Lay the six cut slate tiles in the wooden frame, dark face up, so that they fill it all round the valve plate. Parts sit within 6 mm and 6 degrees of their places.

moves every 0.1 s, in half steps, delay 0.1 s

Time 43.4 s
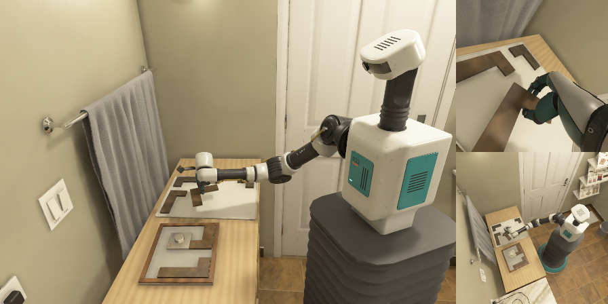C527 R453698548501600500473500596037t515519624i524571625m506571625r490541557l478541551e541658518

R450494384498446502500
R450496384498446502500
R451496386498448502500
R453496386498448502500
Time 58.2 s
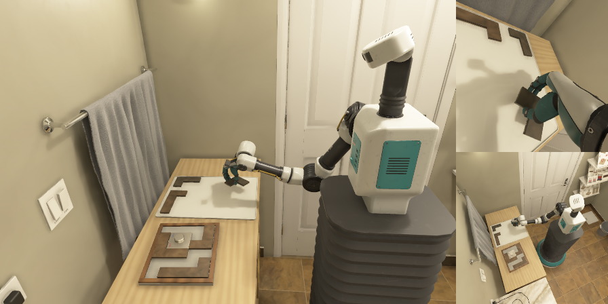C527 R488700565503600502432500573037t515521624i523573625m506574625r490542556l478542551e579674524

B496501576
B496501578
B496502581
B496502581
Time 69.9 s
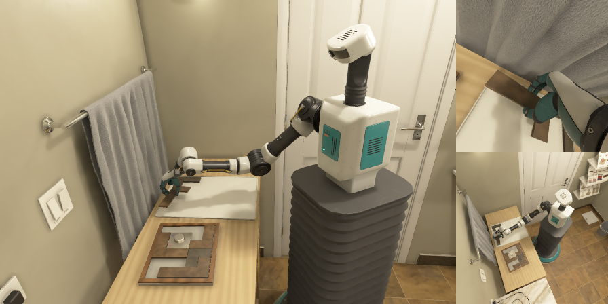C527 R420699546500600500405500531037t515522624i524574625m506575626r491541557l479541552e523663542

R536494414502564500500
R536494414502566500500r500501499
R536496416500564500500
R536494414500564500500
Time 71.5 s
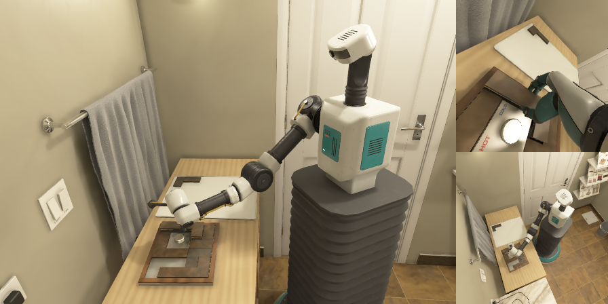C527 R440705496500600500506500600037t515522624i524574625m506575626r490542556l478542551e516649493

hold
hold
R504494500
hold
R504494500
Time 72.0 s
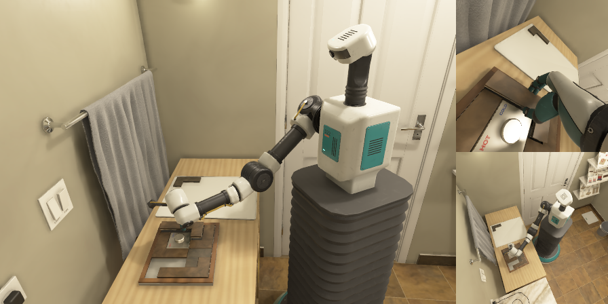C527 R440705496500600500506500600037t515522624i523574625m507575625r490542556l478542551e516649493

hold
hold
R502500498500500494500
R500506498500502490500
R500504498
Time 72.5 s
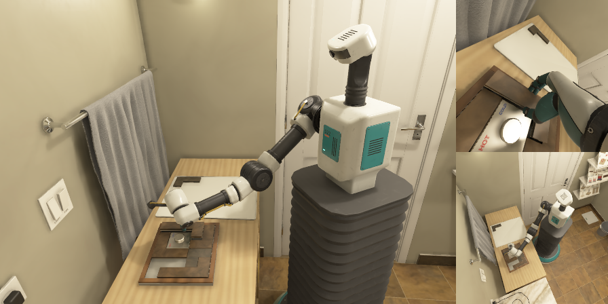C527 R440706496503600500506500600037t515522624i523574625m507575625r490542556l478542551e516648492

R502502500
hold
hold
hold
R504496498502502500500t502520495i499490498m499490497
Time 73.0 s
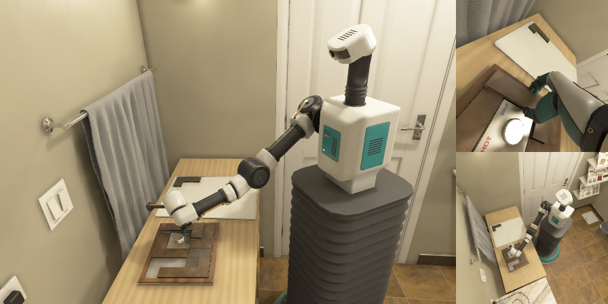C527 R440707496504600500506500600037t515522624i523574625m507575625r490542556l478542551e513645492

R504498498t501500500i500499500m500499500
Rt500498500i500502500m500502500
Rt500496500i500504500m500504500
Rt500490500i500508500m500508500r500499502l500499501
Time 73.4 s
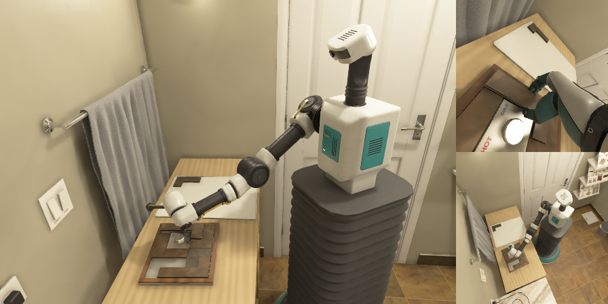C527 R440707496504600500507499600041t515520624i523576625m507576626r490542556l478542551e513644492

Ri500505500m500504500r500497503l500500503
Rt500492500i500501500r500499506l500499504
Rr500499504
R504494500t500497500i501500500r500500503l501497504
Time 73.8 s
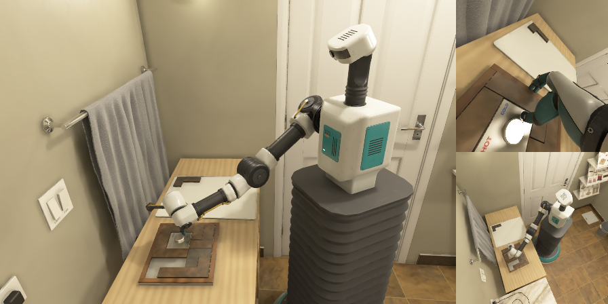C527 R440707496504600500507499600055t515512624i523582625m507582626r490540559l478541553e513644492

R504484500t500499500r500500502l501498503
R502472502t500501500i500501500r500500502l501499503
R501458512500494504500t500503500r500500502
R497448530502486506500r500500502
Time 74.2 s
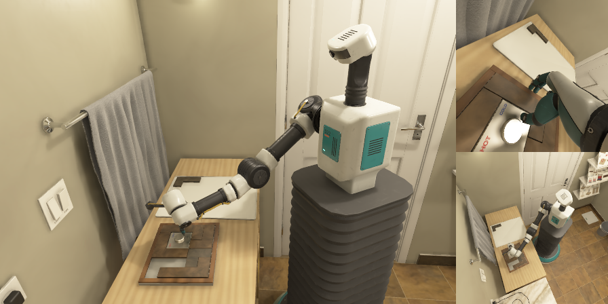C527 R440706496504600500507499600057t515509624i524581625m507581626r490540563l479539558e513645492

R493454562504472508500r500500502l500500501
R486464591505458512500
R483480611509448516500
R482490619511444518500
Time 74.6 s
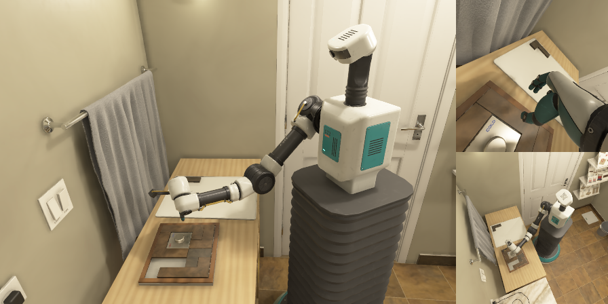C527 R438696508498600502488497599055t515512624i523581625m507581626r490540566l479539559e520657500

R482498621513442515500
R480498619515444515500
R480496619517444515500
R480496621519444515500
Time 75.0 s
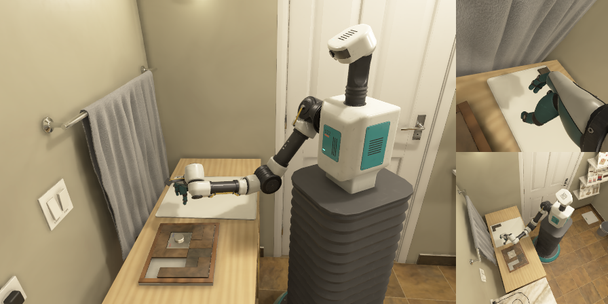C527 R433695534485599508450486586054t515512624i523581625m507581626r490540566l479539560e530670522

R480498621521444513500
R480500621521444513500
R480504621523446513500
R482512619525448511500
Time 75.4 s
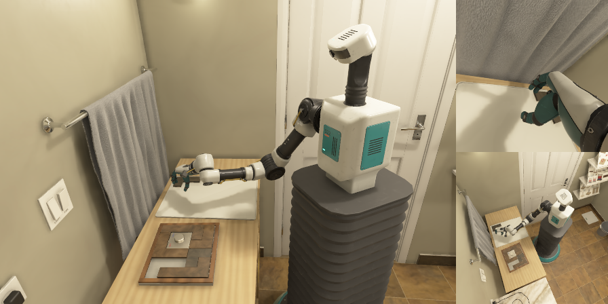C527 R428695560472595513422469555054t515512624i523581625m507581626r490540566l479539560e539671552

R481524613524452509500
R483528603522456509500
R488526579516468507500
R494518550510480506500
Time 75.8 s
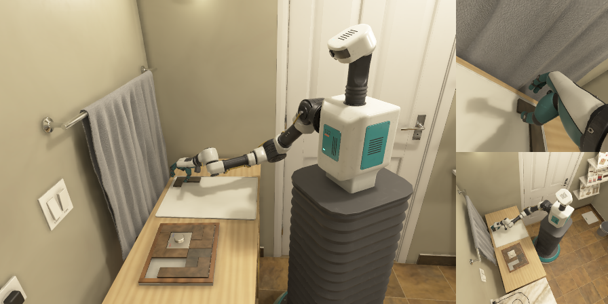C527 R423700583460590517411457518054t515512624i523581625m507581626r490540566l479539560e544662572

R499508522
R500502506502498502500
hold
R502498500
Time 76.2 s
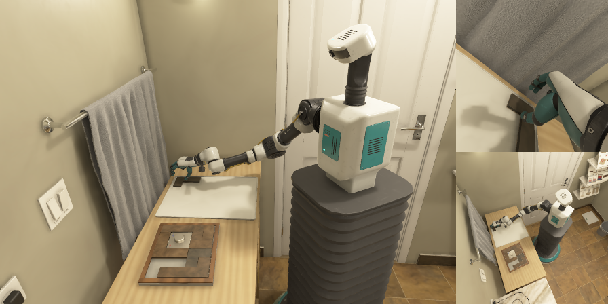C527 R422703590456588518411455507054t515512624i523581625m507581626r490540566l479539560e544660574

R502496500500502498500
R498498502495502488500
R494500500491500480500
R492504498489500471500
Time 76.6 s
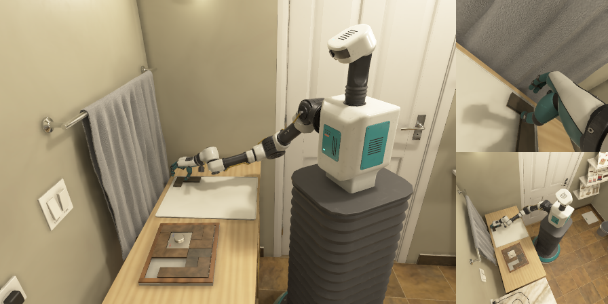C527 R421703591459590517410458509054t515512624i523581625m507581626r490540566l479539560e542660574

R492506498486500465500
R490506498484500463500
R490508500486500465500
R492508500487500469500
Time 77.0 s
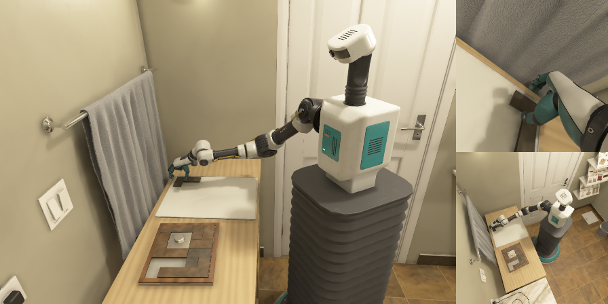C527 R420705591481598508403481512054t515512624i523581625m507581626r490540566l479539560e532655571

R494510498489500473500
R498510496
R502510496500500494500
R506510500
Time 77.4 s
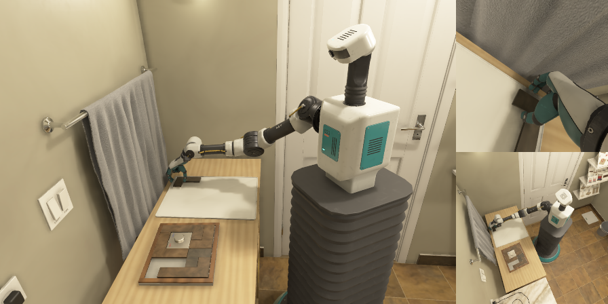C527 R418709590500600500401500512054t515512624i523581625m507581626r490540566l479539560e519649563

R506504500
R510500500
R514496497
R516494497
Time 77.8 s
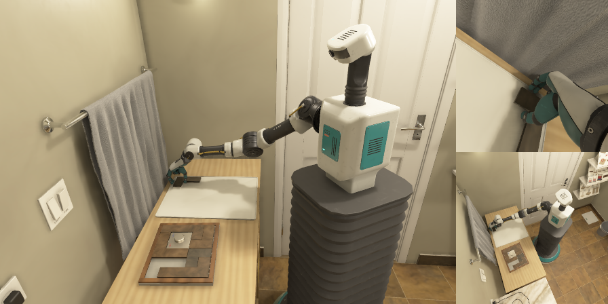C527 R419711590501600500401501512054t515512624i523581625m507581626r490540566l479539560e518649562

R512496497
R508502498
R504504498
R504504498i500499500
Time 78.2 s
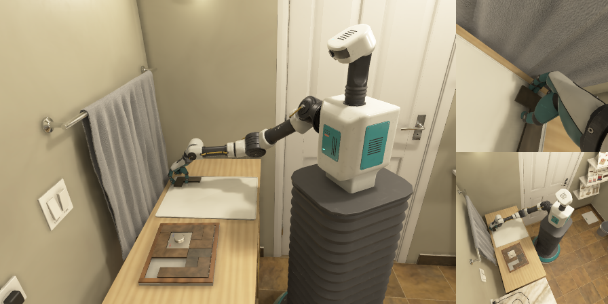C527 R421711590501600500401500512055t515512624i523582625m507582626r490540566l479539560e521651564

R504500498
hold
hold
Rt500512500i500488500
hold
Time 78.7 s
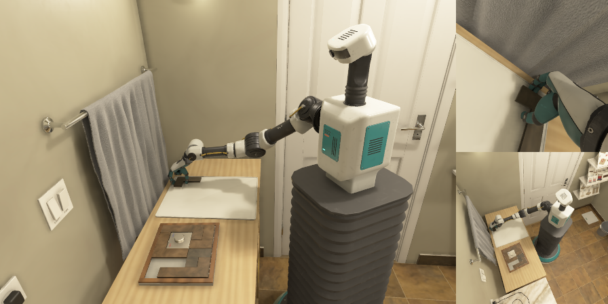C527 R421712590500600500401500512054t515512624i523581625m507581625r490540566l479539560e520651563

R506502498t500511500i500501500
R506502498t500499500i500499500m500499500
Rt501512497i499491498m500492498r500500499l500501499
Rt502525492i498482496m499484496r500500497l501500497
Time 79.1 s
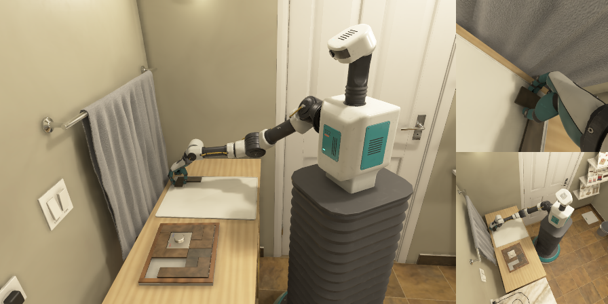C527 R421712590500600500401500512043t515521625i524578626m507582625r490540566l479539560e520651563

Rt503534488i498478495m499482495l501500497
Rt503533488i498478495r500500497l501500497
Rt503534487i498476494m500483495r500500497l501500497
Rr500500497
